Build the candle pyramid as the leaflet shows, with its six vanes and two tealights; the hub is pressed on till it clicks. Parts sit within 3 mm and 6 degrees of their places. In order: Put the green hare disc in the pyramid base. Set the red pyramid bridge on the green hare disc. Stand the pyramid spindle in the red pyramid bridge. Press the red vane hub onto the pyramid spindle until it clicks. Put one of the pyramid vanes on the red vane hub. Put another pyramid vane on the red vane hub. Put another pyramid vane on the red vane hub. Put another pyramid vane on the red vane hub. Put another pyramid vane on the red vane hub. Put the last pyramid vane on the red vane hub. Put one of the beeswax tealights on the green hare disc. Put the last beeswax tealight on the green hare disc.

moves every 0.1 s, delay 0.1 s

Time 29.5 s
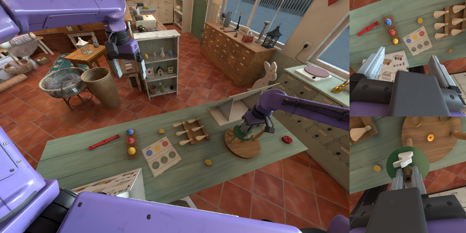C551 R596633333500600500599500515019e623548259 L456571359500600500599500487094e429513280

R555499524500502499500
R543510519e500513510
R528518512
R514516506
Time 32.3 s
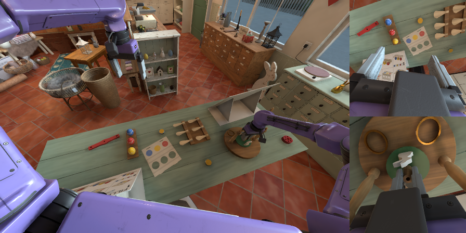C551 R616675342500600500599500512019e619570274 L456571359500600500599500487094e429513280

hold
R500501500500500500517
hold
hold
hold
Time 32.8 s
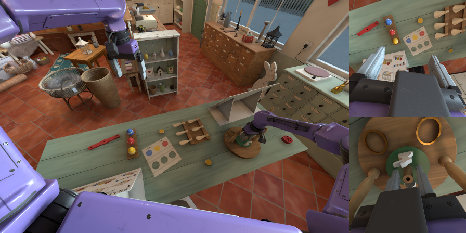C551 R616675342500600500599500512036e619570275 L456571359500600500599500487094e429513280

R499492500
R499479500
R500466500e508485487
R500459499e508482486
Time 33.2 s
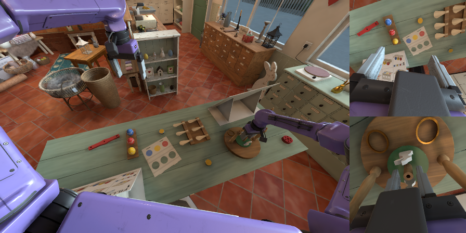C551 R616669342500600500599500512036e620567272 L456571359500600500599500487094e429513280

R500465499
R500479500
R500493500
hold
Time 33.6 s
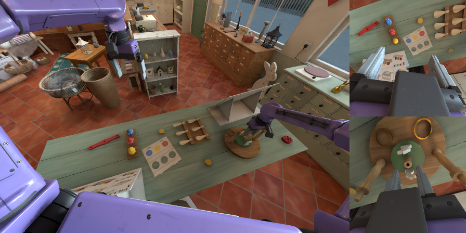C551 R616660342500600500599500512036e622563270 L456571359500600500599500487094e429513280

hold
hold
L490512497500503500462
L479526495500507500500
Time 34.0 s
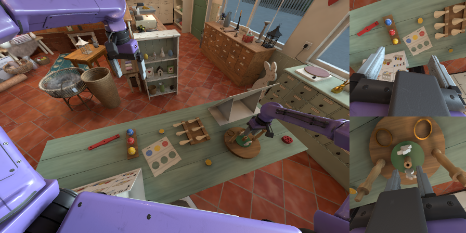C551 R616660342500600500599500512036e622563270 L456572359500600500599500486089e428513280

L467540493500511500500
L461545492500512500500
L459549491500513500500
L460549490500513500500e464514498
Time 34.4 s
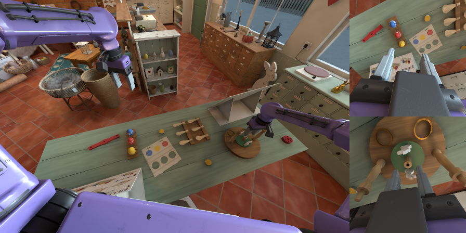C551 R616660342500600500599500512036e622563269 L445585357500600500597500474056e420514278

L461549490500514500500e464517499
L461549491500513500500e465519499
L461550491500513500500e468520500
L461550491500513500500e469522500
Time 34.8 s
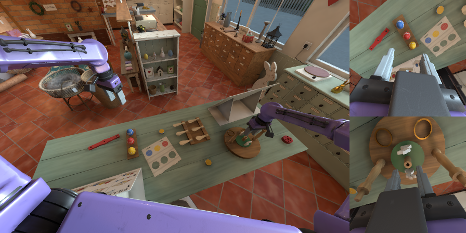C551 R616660342500600500599500512036e622563270 L429606353500600500590500456056e404522278

L460550491500513501500e470523500
L461550491500513501500
L461550491500513500500
L461550491500513500500
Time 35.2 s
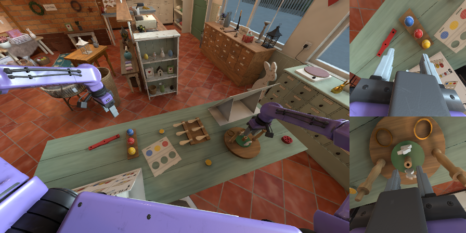C551 R616660342500600500599500512036e622563270 L416622350500600500583500444056e396529278

L461550491501513500500e475530498
L461551491501513501500e477532498
L462551491501512501500e478534498
L462551491500512501500
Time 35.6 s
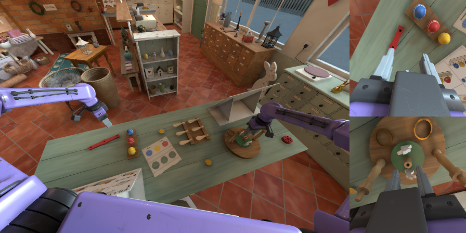C551 R616660342500600500599500512036e622562270 L402641347500600500572500431056e387539278

L463551492500512500500
L463551492500512500500
L464552492501512500500
L466550493501511501500
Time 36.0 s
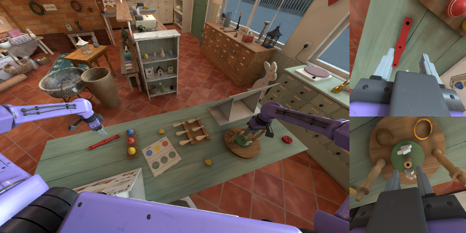C551 R616660342500600500599500512036e622562269 L387662343501600499559499419056e380555278

L474545495501508501500
L484536498501505501500e499523508
L493522499
L498510500
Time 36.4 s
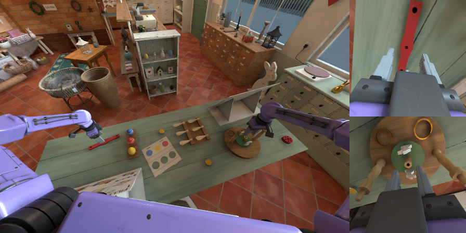C551 R616660342500600500599500512036e622562269 L380676342500600500552500415056e379564280

hold
hold
L500499501
L500501501
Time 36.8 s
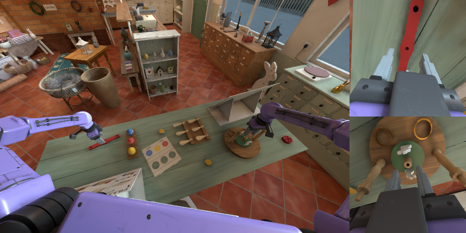C551 R616660342500600500599500512036e622563270 L380677342500600500552500415056e379564281

L499509501500501500500
L499519501
L499523501500502500500
L500522501
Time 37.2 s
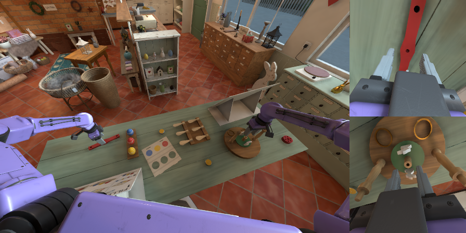C551 R616660342500600500599500512036e622563270 L380682342500600500551500414056e381567284

L500518501
L500514500
L500508500
hold
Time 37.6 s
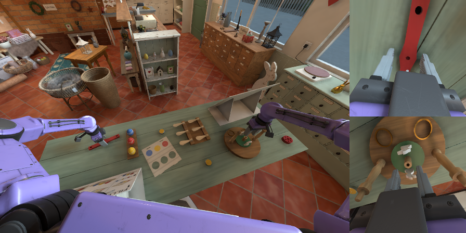C551 R616660342500600500599500512036e622563269 L380687342500600500550500414056e382569286

hold
L500500500500500500460
L500500500500500500460
L500500500500500500460
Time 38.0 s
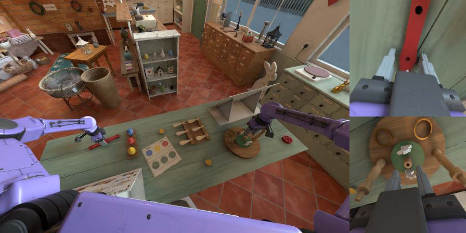C551 R616660342500600500599500512036e622563270 L380688342500600500550500414037e382570287

L500500500500500500490
L500500500500500500490
L500500500500500500490
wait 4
L501486499
L504471497
L512457491e486477473
